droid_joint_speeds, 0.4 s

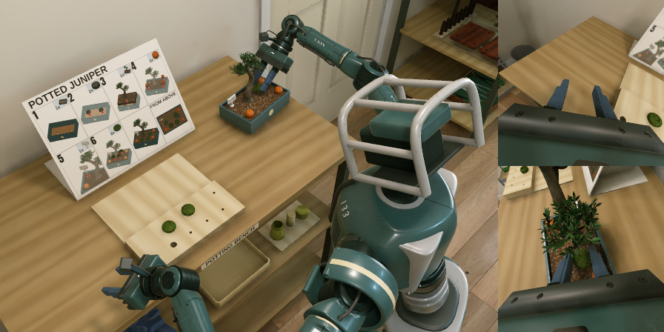R joints 80 57 -63 48 -61 92 -78, 564 -416 902, 23 69 -69, 95 -32 -1, 31. L joints 111 82 -110 122 -135 52 61, 529 371 925, 84 6 -53, 8 -100 0, 45. Torso joints 246. Base. Camera -12 762 1957, 31 -60 -74, -89 -46 0

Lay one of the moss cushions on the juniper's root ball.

[-0.06, 0.00, 0.00, 0.01, 0.01, -0.04, -0.03, 0.74, 0.00, 0.00, 0.00, 0.00, 0.00, 0.00, 0.00, 0.59, 0.000, 0.000, 0.000, 0.000]
